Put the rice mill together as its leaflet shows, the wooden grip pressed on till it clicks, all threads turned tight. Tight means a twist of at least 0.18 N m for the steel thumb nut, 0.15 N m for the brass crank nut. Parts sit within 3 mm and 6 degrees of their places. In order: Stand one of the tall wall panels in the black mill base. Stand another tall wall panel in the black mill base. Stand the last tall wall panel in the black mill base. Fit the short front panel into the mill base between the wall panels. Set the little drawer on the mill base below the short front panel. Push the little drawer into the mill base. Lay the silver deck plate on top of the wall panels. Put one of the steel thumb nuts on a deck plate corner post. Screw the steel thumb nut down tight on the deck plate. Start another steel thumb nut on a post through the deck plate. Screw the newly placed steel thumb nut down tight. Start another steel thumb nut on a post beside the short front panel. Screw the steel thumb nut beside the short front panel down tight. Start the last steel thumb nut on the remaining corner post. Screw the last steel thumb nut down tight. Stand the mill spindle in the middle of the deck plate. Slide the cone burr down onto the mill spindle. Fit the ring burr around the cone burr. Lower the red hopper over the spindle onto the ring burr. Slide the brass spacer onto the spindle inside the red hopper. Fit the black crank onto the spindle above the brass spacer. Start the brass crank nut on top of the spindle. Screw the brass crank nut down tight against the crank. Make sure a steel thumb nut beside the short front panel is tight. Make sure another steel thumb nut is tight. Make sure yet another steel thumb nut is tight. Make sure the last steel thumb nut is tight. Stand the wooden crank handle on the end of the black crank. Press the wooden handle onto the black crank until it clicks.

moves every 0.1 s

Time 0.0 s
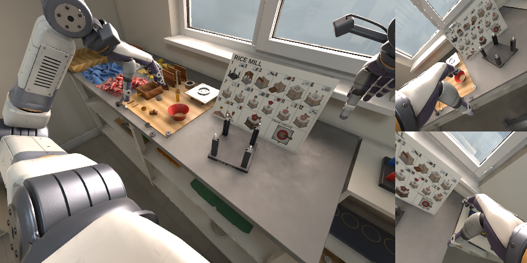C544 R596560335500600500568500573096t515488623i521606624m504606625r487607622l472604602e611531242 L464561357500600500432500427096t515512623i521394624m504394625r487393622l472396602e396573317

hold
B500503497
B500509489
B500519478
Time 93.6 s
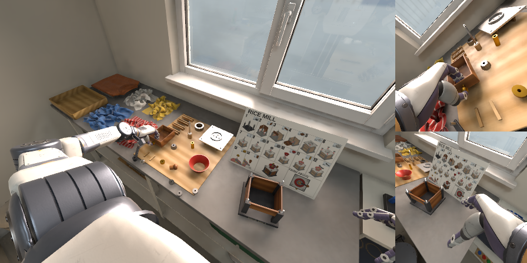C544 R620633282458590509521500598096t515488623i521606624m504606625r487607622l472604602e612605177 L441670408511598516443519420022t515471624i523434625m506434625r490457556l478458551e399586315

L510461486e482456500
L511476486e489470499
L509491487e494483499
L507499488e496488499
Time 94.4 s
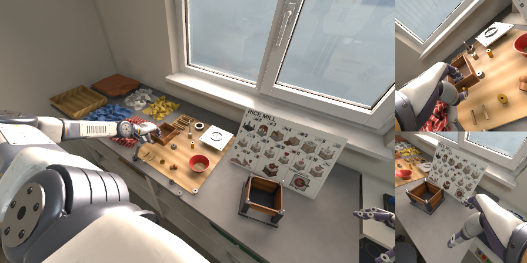C544 R620633282458590509521500598096t515488623i521606624m504606625r487607622l472604602e612605177 L447659399511598516444519419022t515471624i523434625m506434625r490457556l478458551e394566317

L510499486e491515482
L512500479e486543460
L520501468500499500500e488559446
L527502457e494560443
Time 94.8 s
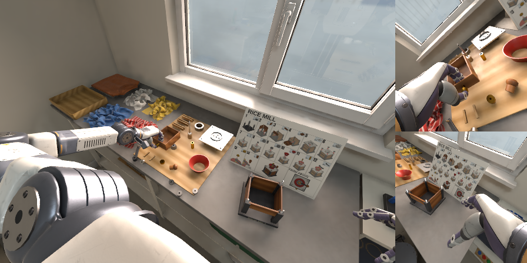C544 R620633282458590509521500598096t515488623i521606624m504606625r487607622l472604602e612605177 L452659391512598515444519420022t515471624i523434625m506434625r490457556l478458551e390578305

L532500452501499500500e501553446
L534500449e506546449
L535501448e510541451
L534501448501500500500e513536454
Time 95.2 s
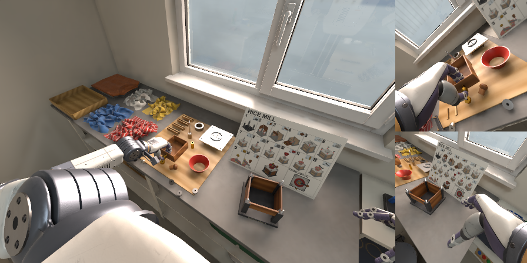C544 R620633282458590509521500598096t515488623i521606624m504606625r487607622l472604602e612605177 L464659372511598516445519419022t515471624i523434625m506434625r490457556l478458551e392597285

L533501447e516532455
L533501447500499500500e518530455
L534501447
L535502447
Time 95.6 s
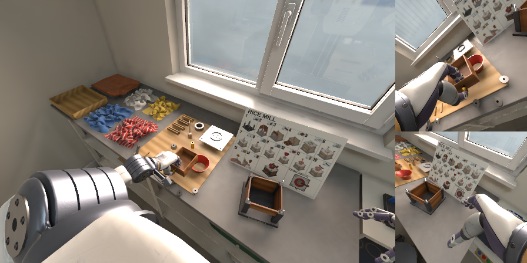C544 R620633282458590509521500598096t515488623i521606624m504606625r487607622l472604602e612605177 L477660352511598516445519419022t515471624i523434625m506434625r490457556l478458551e399609268

L535503448500500500500
L535505448500499500500
L535505449
L535506450500498499500e529509457
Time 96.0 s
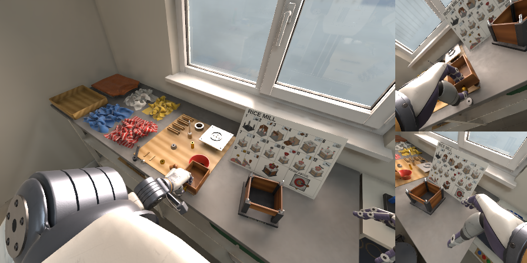C544 R620633282458590509521500598096t515488623i521606624m504606625r487607622l472604602e612605177 L490662332510598516446519418022t515471624i523434625m506434625r490457556l478458551e410617249

L536507450500498500500e521504468
L537508450500498500500e515501478
L537509451500498500500e515502482
L537509452500497499500e515503486
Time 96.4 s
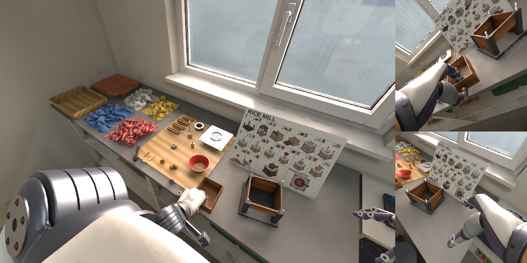C544 R620633282458590509521500598096t515488623i521606624m504606625r487607622l472604602e612605177 L504665313510598517449519416022t515471624i523434625m506434625r490457556l478458551e418618238

L537511452500497500500e516506490
L539511452500497500500e518508495
L539511453500497500500e520512501
L542510456500496499500e525516507
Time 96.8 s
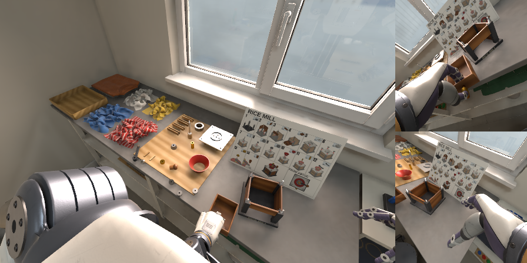C544 R620633282458590509521500598096t515488623i521606624m504606625r487607622l472604602e612605177 L519669294509598517453519414022t515471624i523434625m506434625r490457556l478458551e425621235

L546510461500495500500e533522513
L551509468500494500500e545526519
L556508476500492500500e555528524
L555507483500492499500e558525525
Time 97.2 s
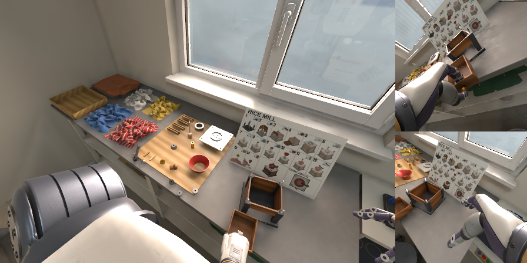C544 R620633282458590509521500598096t515488623i521606624m504606625r487607622l472604602e612605177 L538673281508598518460520411022t515471624i523434625m506434625r490457556l478458551e441631241

L545505489499493500500e550517521
L531503493499496500500e536510516
L515501496e519504509
hold
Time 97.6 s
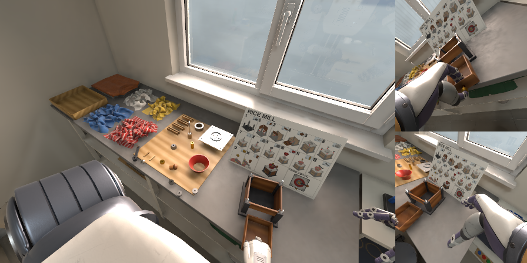C544 R620633282458590509521500598096t515488623i521606624m504606625r487607622l472604602e611605177 L551674278507598518466519408022t515471624i523434625m506434625r490457556l478458551e455636248

hold
hold
hold
hold
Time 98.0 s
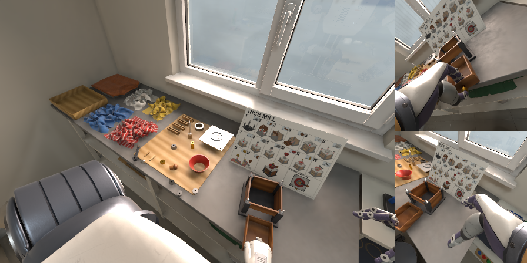C544 R620633282458590509521500598096t515488623i521606624m504606625r487607622l472604602e612605177 L551674278507598518466519408022t515471624i523434625m506434625r490457556l478458551e455636248

L501500504501500499500e501502506
L502500508501500498500e501504513
L503501510e502504518
L503501510e503503517
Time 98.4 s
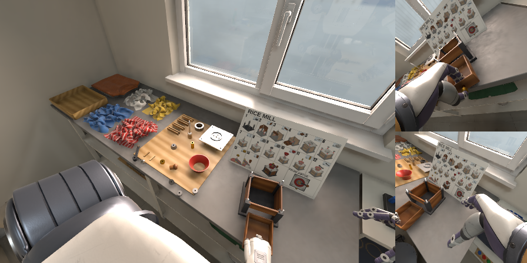C544 R620633282458590509521500598096t515488623i521606624m504606625r487607622l472604602e612605177 L552674280508598518466520408022t515471624i523434625m506434625r490457556l478458551e456637252

L504502509e504502513
L503503508
L503502509
L503501509
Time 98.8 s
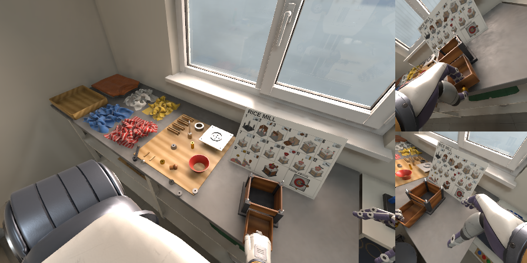C544 R620633282458590509521500598096t515488623i521606624m504606625r487607622l472604602e612605177 L553675283508598518466520408022t515471624i523434625m506434625r490457556l478458551e457637256

L502500507t501482495i499510497
L501500503
hold
hold
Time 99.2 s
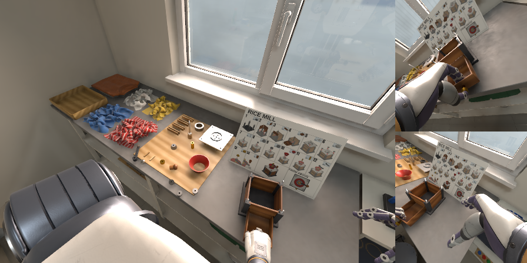C544 R620633282458590509521500598096t515488623i521606624m504606625r487607622l472604602e612605177 L554676285508598518466520408022t515471624i523434625m506434625r490457556l478458551e457638256

L502499504
L503500508
L505500514501500501500
L506500518
